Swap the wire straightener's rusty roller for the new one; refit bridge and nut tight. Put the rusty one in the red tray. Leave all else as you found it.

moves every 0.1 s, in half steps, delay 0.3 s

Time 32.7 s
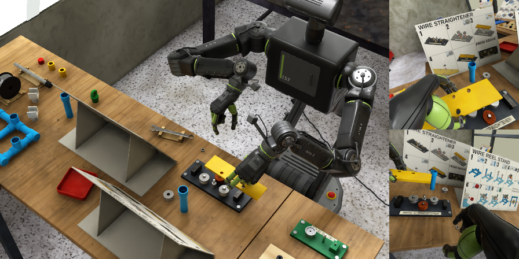C547 R524849573506593463406492468031t515515624i515578625m506544574r490540566l479539559e484826639 L534838508466590529562498579051t515485624i524420625m506419625r490458556l478459551e622844529

R515488469492536498500e539428451 L565494430501500504500
R512488466492536498500e543440452 L556496441503500507500
R506492464490536498500e545452455 L548504447
R504494462490536500500e544464457 L543506454502500502500
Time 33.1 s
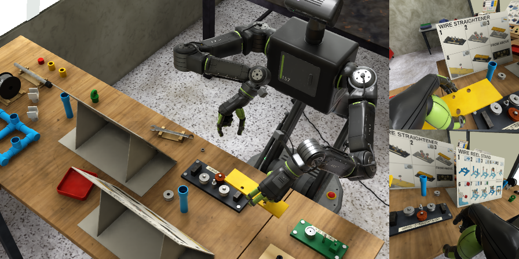C547 R527847567497590457401492491031t515515624i515578625m506544574r490540566l479539559e491808628 L547837493463588530562499578051t515485624i524420625m506419625r490458556l478459551e632843526

R501498459492534498500e546474457 L535506463501500504500
R499500457492534498500e546480459 L529508470501500504500
R493504456490534498500e547482461 L521510480502500502500
R486510452490534498500e551480464 L515512489
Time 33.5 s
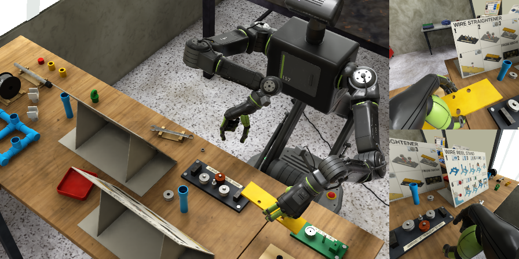C547 R528846556484587454403494522031t515515624i515578625m506544574r490540566l479539559e502799618 L558838481460586532562500578051t515485624i524420625m506419625r490458556l478459551e638843526

R482516451492532498500e553484465 L507508495
R478520452492528498500
R475524458492524498500e523538468 L499496504500500502500
R472526467494520501500e512554474
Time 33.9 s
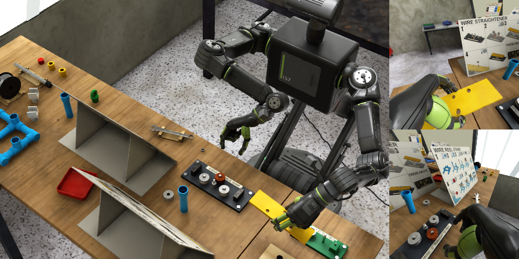C547 R525849545473585455412497547031t515515624i515578625m506544574r490540566l479539559e513795610 L562842477459585533562500578051t515485624i524420625m506419625r490458556l478459551e640844526

R475524474496514501500e508548481
R480520481496508499500e507534485
R488510491498504500500e504524491
R496502499
